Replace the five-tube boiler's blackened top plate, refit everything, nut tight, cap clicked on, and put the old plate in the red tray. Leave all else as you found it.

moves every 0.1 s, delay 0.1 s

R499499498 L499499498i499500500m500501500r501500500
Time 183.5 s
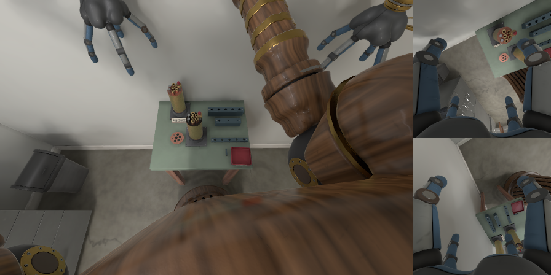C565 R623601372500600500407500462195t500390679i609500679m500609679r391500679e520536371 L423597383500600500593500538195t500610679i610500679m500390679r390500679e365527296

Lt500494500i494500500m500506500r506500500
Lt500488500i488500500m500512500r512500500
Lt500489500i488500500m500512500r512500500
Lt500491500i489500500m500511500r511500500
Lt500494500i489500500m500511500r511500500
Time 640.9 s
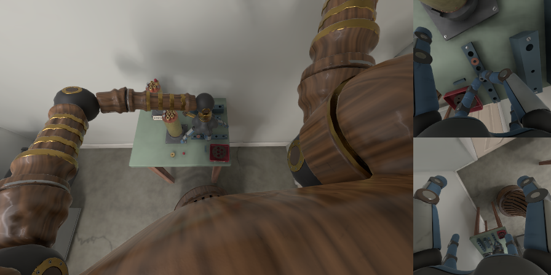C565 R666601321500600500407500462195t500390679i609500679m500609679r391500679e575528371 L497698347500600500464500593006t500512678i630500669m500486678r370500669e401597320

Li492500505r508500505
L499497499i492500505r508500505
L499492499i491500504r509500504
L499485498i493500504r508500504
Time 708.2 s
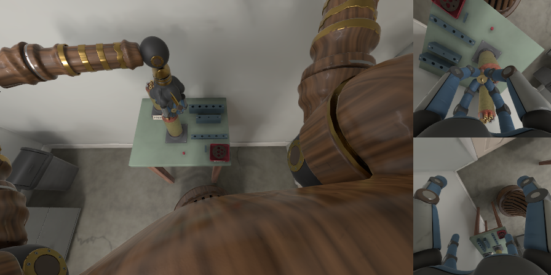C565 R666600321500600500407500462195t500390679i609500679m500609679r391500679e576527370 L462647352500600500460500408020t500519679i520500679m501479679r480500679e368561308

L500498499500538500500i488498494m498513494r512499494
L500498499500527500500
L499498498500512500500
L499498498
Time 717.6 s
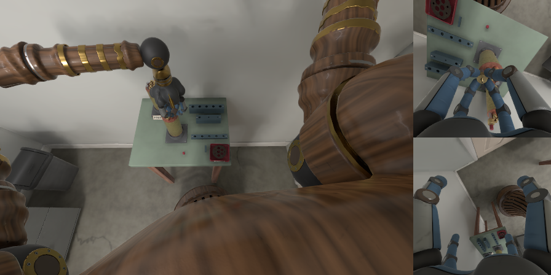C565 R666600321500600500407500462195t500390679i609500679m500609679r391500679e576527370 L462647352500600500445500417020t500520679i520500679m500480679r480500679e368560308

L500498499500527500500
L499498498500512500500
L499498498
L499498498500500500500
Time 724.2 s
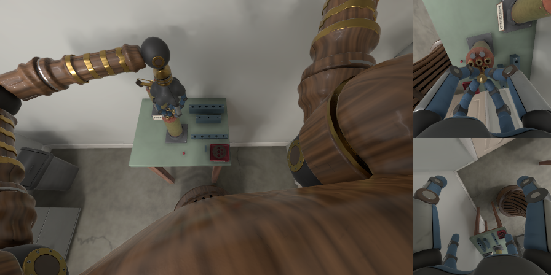C565 R666600321500600500407500462195t500390679i609500679m500609679r391500679e576528371 L462647352500600500445500584022t500521679i521499680m500479679r479500680e368574307

L500500499500503500500t500493496i487501493m500512493r512500493
L499500499500504500500t500490494i484500491m500514491r514500491
L499499498500513499500t500491495i485500492m500513493
L499499498500524499500
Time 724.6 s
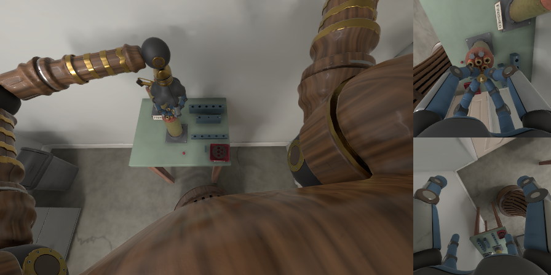C565 R666600321500600500407500462195t500390679i609500679m500609679r391500679e576528371 L462647352500600500451500587020t500520678i520499678m500481678r481501678e368573307

L500499499500535500500t500491495i485501492m501513493r514499492
L500499499500543500500t500489494i482501491m501516491r517499490
L499498499500546500500t500488493i480501489m501518489r519499489
L499498499501547500500
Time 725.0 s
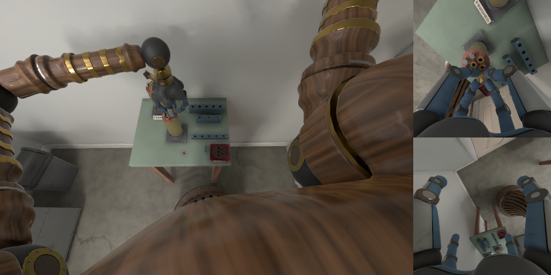C565 R666600321500600500407500462195t500390679i609500679m500609679r391500679e576528371 L462647352500600499505501600019t500520678i520499678m499481678r481501678e368570307

L500499499501547499500i481502489m502518489r519498489
L500498498500547499500e501497501
L499498498500547500500
L500498499500548500500
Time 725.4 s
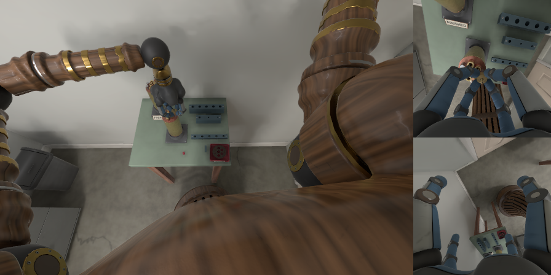C565 R666600321500600500407500462195t500390679i609500679m500609679r391500679e576528371 L462647352500600500569500572019t500519678i520499678m499481678r481501678e368568308

L500498499500548500500
L500498498500547499500t500492496i487504493m504512493r513497492
L500498498500547499500r514496493e500501500
L499498498501547500500i488506493m506513493
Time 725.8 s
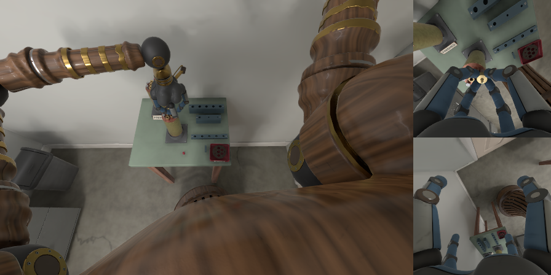C565 R666600321500600500407500462195t500390679i609500679m500609679r391500679e576528370 L462647352500600500600500500020t500520678i519497678m497480678r480502678e368566308

L499498498501548500500t500490494i485507491m507516491r517494490
L499498498500548500500t500488493i483508490m508518490r520493488
L500498499500548500500t500487493i482509490m509518490r520492488
L500498499500548500500i482511490m510518490r520490489
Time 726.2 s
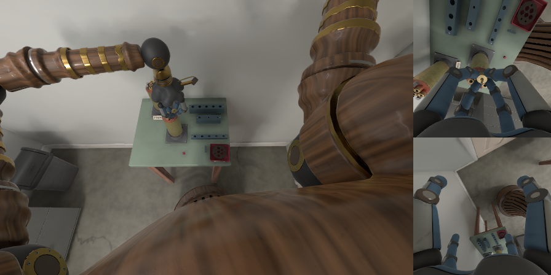C565 R666600321500600500407500462195t500390679i609500679m500609679r391500679e576528370 L462648352500600500576500435019t500519678i519495678m495481678r481505678e368564308

L499498498500548500500m512518490r520488489
L499498498500548500500i483514490m514518490r520486489e501499501
L499498499500546500500t499488493i483515489r520485488
L499498499500539500500i483518490m517517490r518483489
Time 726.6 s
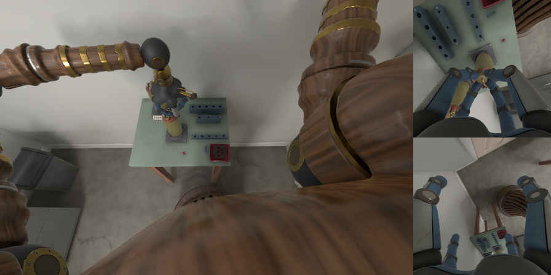C565 R666599321500600500407500462195t500390679i609500679m500609679r391500679e576527370 L462647352500600500516500401017t500519678i518491677m492482677r483508677e368562308

L500498499500530500500
L501498499500517500500
hold
Lt499488493m518516490r515481490
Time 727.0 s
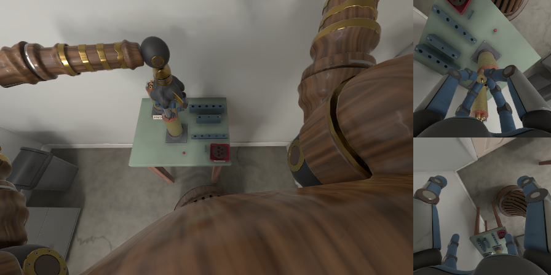C565 R666599321500600500407500462195t500390679i609500679m500609679r391500679e576527370 L462647352500600500490500400017t500519677i518491677m492482677r484508677e369561308

Lt499488493
Lt499491496i486508493m513512494r511487494
Lt500498499i496504499m504503499r503496499
Lt500501500i501501500m500499500r499500500
L500498499t500502500i502502500m501499500r499499500
Lt500502500i503502500m502498500r498498500
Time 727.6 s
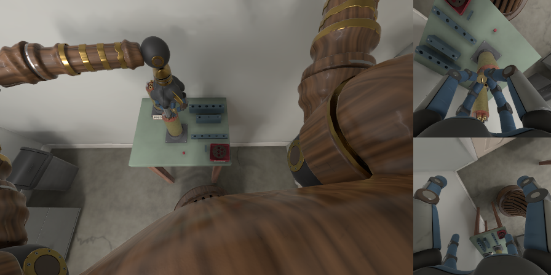C565 R666600321500600500407500462195t500390679i609500679m500609679r391500679e576527370 L462647352500600500489500401020t500521678i518489677m489481677r482511677e369561308

Lt500502500i503502500m503497500r498498500
Lt500506500i508503501m504492500r492496500
Lt500511500i513505501m505485501r484495500
Li512506502m507488502r484492501
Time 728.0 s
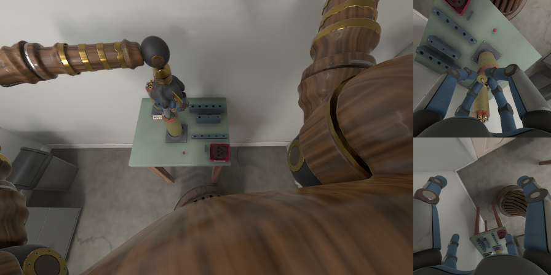C565 R666600321500600500407500462195t500390679i609500679m500609679r391500679e576527370 L462646352500600500489500401033t500527678i526493678m494474677r475507677e369561308

Li508506501r491494501
Lt500503501
Lt500501501m502499500r501498501
Li501501500
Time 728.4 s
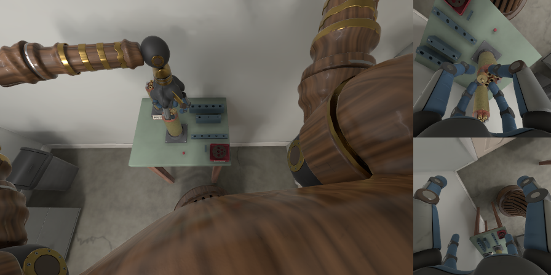C565 R666600321500600500407500462195t500390679i609500679m500609679r391500679e576527370 L462647352500600500489500401048t500534679i534499679m500466679r467500679e369561308

hold
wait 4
L500494499t500496500i497501500m500503500r504500500
L500487498t500495500i495501500m500505500r505500500
L499476498t500495500r505500500
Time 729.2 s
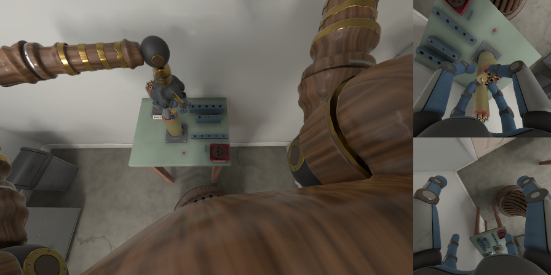C565 R666600321500600500407500462195t500390679i609500679m500609679r391500679e576527370 L463644352500600500489500401043t500530679i532500679m500468679r469500679e369560308

L499471494500501500500t500495500i495500500m500505500r506500500
L503483478t500496500i495500500m500505500
L506501461t500498499i498500499m500502499r503500499
L507513453t500494497i492500496m500508496r508500496e494510496
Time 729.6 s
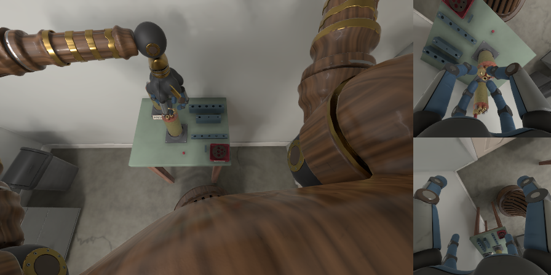C565 R666600321500600500407500462195t500390679i609500679m500609679r391500679e576527370 L463637346500600500488500401033t500526679i527500679m500473679r474500679e367555306

L507519452t500499499i498500499m500502499r502500499e497515498
L506527456499501500500t500495499i493500498m500507498r507500498e498519500
L505534463t500493497i490500496m500510496r511500495
L504542474500501500500t500490495i486500493m500514493r515500492
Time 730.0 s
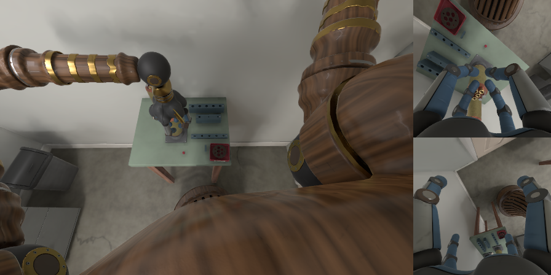C565 R666600322500600500407500462195t500390679i609500679m500609679r391500679e576527371 L467648327500600500487500401023t500522677i522500677m500479677r480500677e366563306

L502547484t500505502i505500503m500495503r493500503
L500549491
L499550496500501499500e504534498
L499550498e504534497
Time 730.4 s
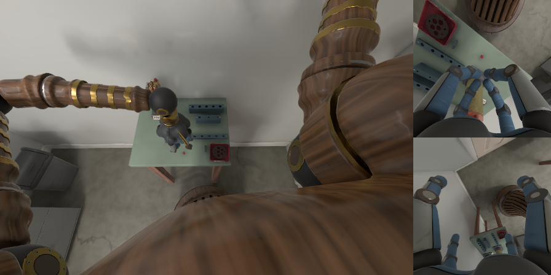C565 R666600322500600500407500462195t500390679i609500679m500609679r391500679e576528371 L468669321500600500486500401026t500523678i522500678m500478678r478500678e368576306

L499549498e507531498
L499544499500500500500e506527498
L500537499
L500525499501501500500
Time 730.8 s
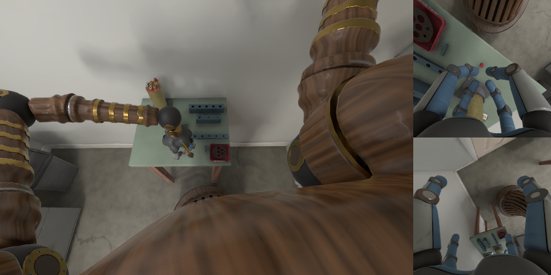C565 R666600321500600500407500462195t500390679i609500679m500609679r391500679e576528371 L468691321500600499486499401029t500525679i524500679m500476679r475500679e370588305

L500514498
L499506499
hold
hold
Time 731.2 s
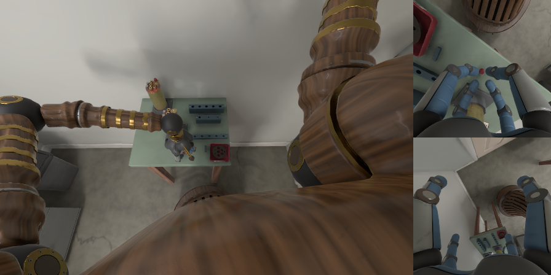C565 R666600321500600500407500462195t500390679i609500679m500609679r391500679e576528371 L468695321500600500485500401029t500525679i524500679m500476679r475500679e371590305

hold
hold
L500503499
L500507499
L500511499
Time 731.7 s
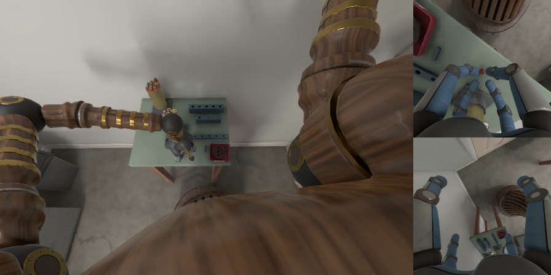C565 R666600322500600500407500462195t500390679i609500679m500609679r391500679e576528371 L468698321500600500485500401029t500525679i524500679m500476679r475500679e371591305

L500513499
L500511499
L499507499
L499503499
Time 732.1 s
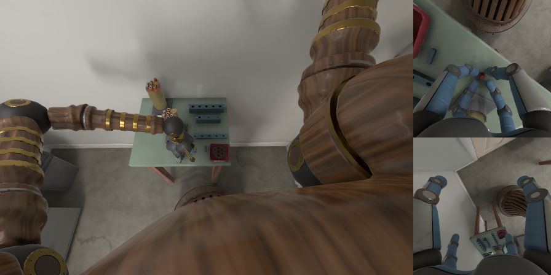C565 R666600321500600500407500462195t500390679i609500679m500609679r391500679e576528371 L468702321500600500485500401029t500525679i524500679m500476679r475500679e372594305

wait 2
Lt500498500i498500500m500502500r503500500
Lt500495500i495500500m500505500r505500500
hold
Lt500495500i495500500m500505500r505500500
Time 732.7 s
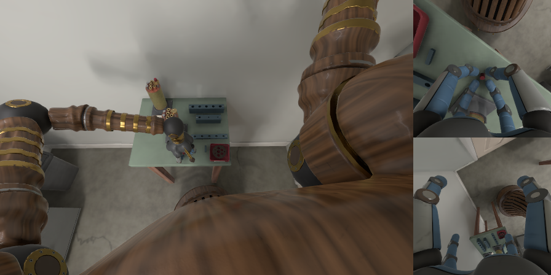C565 R666600321500600500407500462195t500390679i609500679m500609679r391500679e576528371 L468702322500600500485500401022t500521679i521500679m500479679r479500679e372594305

Lt500495500i495500500m500505500r505500500
Lt500495500i495500500m500505500r505500500
Lt500495500i495500500m500505500r506500500
Lt500495500i495500500m500505500r506500500
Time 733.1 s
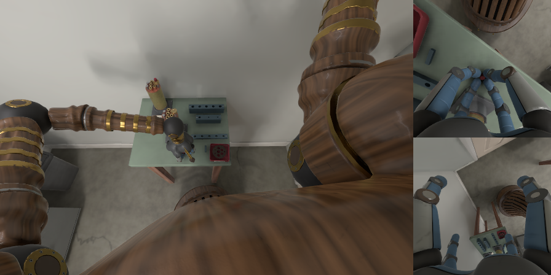C565 R666600321500600500407500462195t500390679i609500679m500609679r391500679e576528371 L468702322500600500485500401013t500516679i516500679m500484679r483500679e372594305

Lt500500499i497500500m500501500r504500500
Lt500497497i494500496m500507496r506500496
Lt500493495i488500492m500512492r512500492
Lt500489494i484500490m500516490r515499490
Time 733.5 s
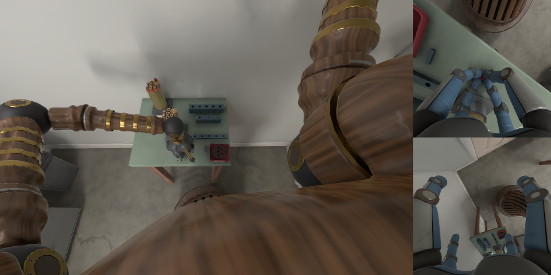C565 R666600322500600500407500462195t500390679i609500679m500609679r391500679e576528371 L468702322500600500485500401009t500515678i515501679m500486679r486501679e372594305

Lt500490495i485499491m500514492
hold
Lr514501492
Lm498514492
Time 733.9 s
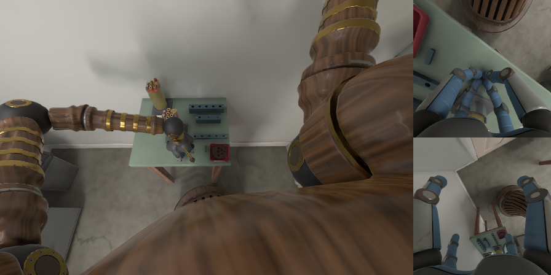C565 R666600321500600500407500462195t500390679i609500679m500609679r391500679e576528371 L468702322500600500485500401008t500514678i514501679m501486678r487500678e372594305

hold
L500499499
L500495499
L500489498e499497500
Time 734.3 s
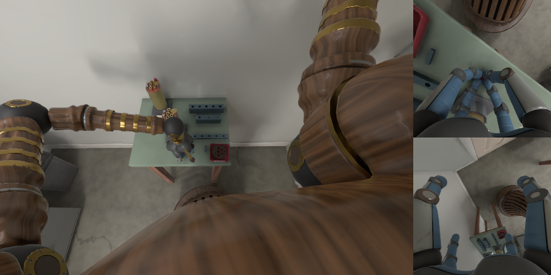C565 R666600321500600500407500462195t500390679i609500679m500609679r391500679e576528371 L468702322500600500485500401008t500514678i514501678m501486678r487500678e372593305

L499481498500498500500e495493499
L499473499500496500500e494488500
L499463499500494500500e494483501
L500454499500493500500e493479501
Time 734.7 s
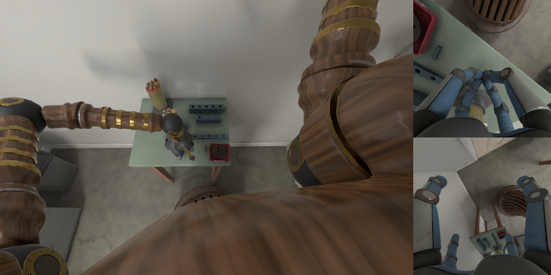C565 R666600321500600500407500462195t500390679i609500679m500609679r391500679e576528371 L468692322500600500489500401008t500514678i514501678m501486678r487500678e370588305

L500449499500492500500
L500447498499491500500
L500447499499491500500i485497491m498513492r514502492
L499447500500491500500e497475501
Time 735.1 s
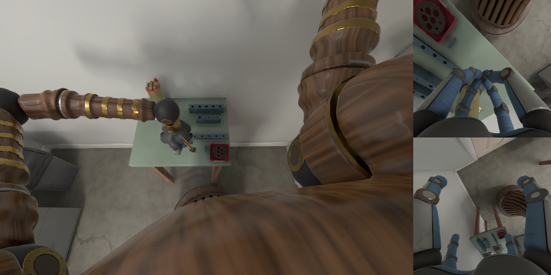C565 R666600321500600500407500462195t500390679i609500679m500609679r391500679e576528371 L468670322500600500501500400008t500514678i514501678m501486678r487500678e367577305

L498448505500490500500e496475500
L497449512499490500500e498473501
L496454522499490500500e501476502
L495459531500489500500
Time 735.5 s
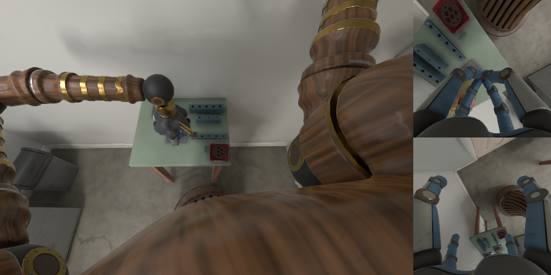C565 R666600322500600500407500462195t500390679i609500679m500609679r391500679e576528371 L467648326500600500516500401008t500514678i514500678m500486678r486501679e365566305

L493466539500490500500
L491472543500491500500
L492478540500492500500
L494482533500493500500
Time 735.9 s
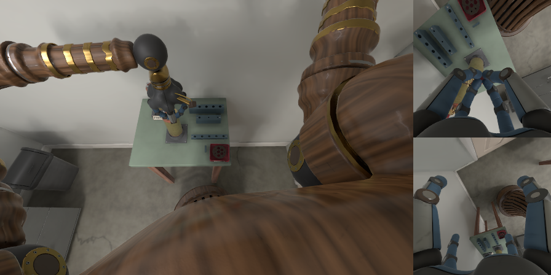C565 R666601322500600500407500462195t500390679i609500679m500609679r391500679e576528371 L464634343500600500530500405008t500514678i514500678m500486678r486501679e366558306

L496489522501495500500
L497495512501497501500
L498498504
hold
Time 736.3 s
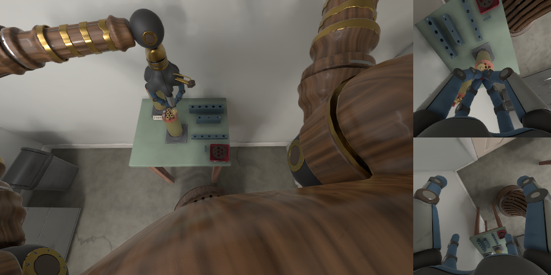C565 R666601321500600500407500462195t500390679i609500679m500609679r391500679e576528370 L462630352500600499536500407008t500514678i514500678m500486678r486501679e368556307

hold
hold
hold
L499503499
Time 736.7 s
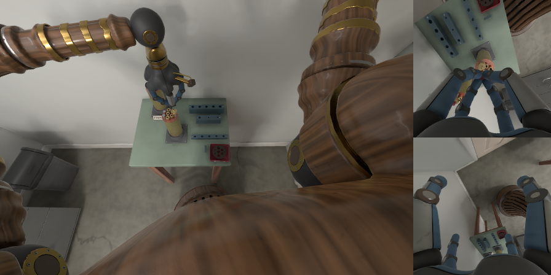C565 R666601321500600500407500462195t500390679i609500679m500609679r391500679e576528371 L462630352500600500536500407008t500514678i514500678m500486678r486501679e368556307

L499507499
L499513499
L499517499
L499518499
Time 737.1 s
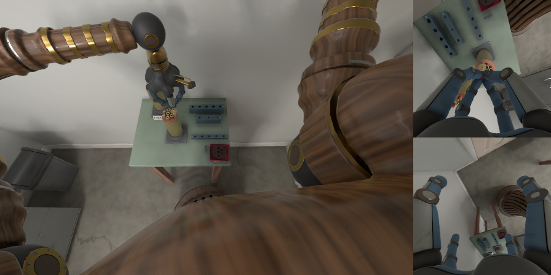C565 R666601321500600500407500462195t500390679i609500679m500609679r391500679e576528371 L462636352499600500536500407008t500514678i514500678m500486678r486501679e368559308

L500515498
L500511498i485499491m499513493
L499507498
hold
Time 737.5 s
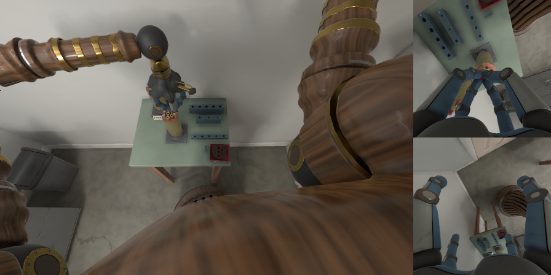C565 R666601321500600500407500462195t500390679i609500679m500609679r391500679e576528371 L462641352500600500536500407008t500514678i514500678m500486678r486501679e368562308

hold
hold
L500502499t501486492i478499486m499520488r521501486
L500505499t501482489i473499481m499526483r527501481
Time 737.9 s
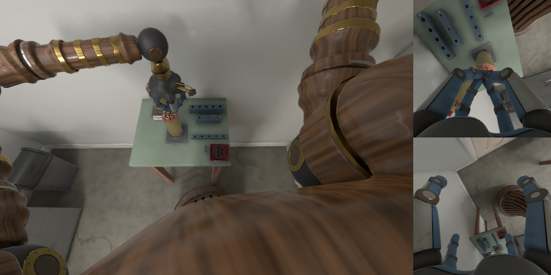C565 R666601321500600500407500462195t500390679i609500679m500609679r391500679e576528371 L462642352500600500536500407007t500514678i514501678m500487678r487501679e368562308

L499507499t501482489i472499481
L499507498m499526483r527501481
L499510498
L499511499
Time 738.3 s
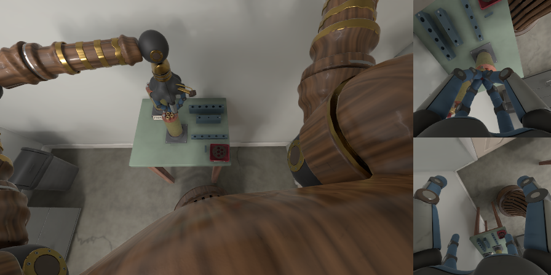C565 R666601322500600500407500462195t500390679i609500679m500609679r391500679e576528371 L462643353500600500536500407007t500513678i513501678m500487678r487501678e368563308

Li473499482m500527482r527499482
L499510499
hold
hold
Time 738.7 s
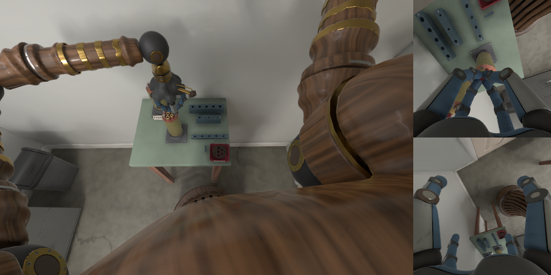C565 R666601322500600500407500462195t500390679i609500679m500609679r391500679e576528371 L462643353500600500536500407007t500513678i513501678m500487678r487500678e368564309

L499507499t500486492i479500487m500521487r521500487e500510500
L499505499t500495497i493500496m500507496r508500496e500509500
L499503499t500501500i501500500m500499500r499500500e500504500
L499501498t500501500m500499500r499500500e501500501
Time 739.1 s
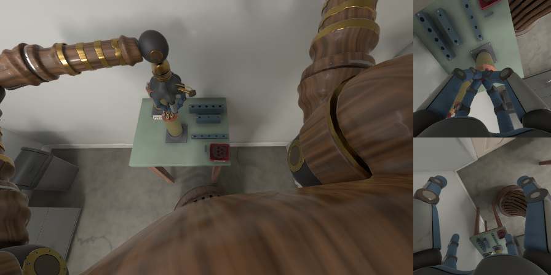C565 R666600322500600500407500462195t500390679i609500679m500609679r391500679e576527371 L462643353500600500536500407008t500514678i514501678m500486678r486500678e368564308

L499501498t500502500i501500500m500498500r499500500e501499501
Li502500500r498500500
Lt500502500
Lm500499500
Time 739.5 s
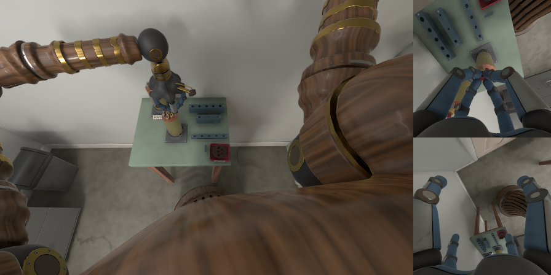C565 R666599321500600500407500462195t500390679i609500679m500609679r391500679e576527370 L462642352500600500536500407013t500516678i516501678m500484678r484500678e368563308

hold
hold
Lt500499501i499499501m500501501r502500501
Lt500496501i496499501m500504501r504500501
Lr505500500
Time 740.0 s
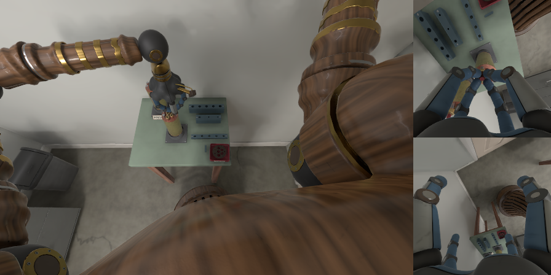C565 R666600321500600500407500462195t500390679i609500679m500609679r391500679e576527370 L462642352500600500536500407012t500516679i516500679m500484679r484500680e368563308

Lt500495500i494500500m500506500r506500500
Lt500497498i495500497m500505497r506500497
Lt500492495i488500492m500512492r512500492
Lt500488492i482500488m500518488r518500488
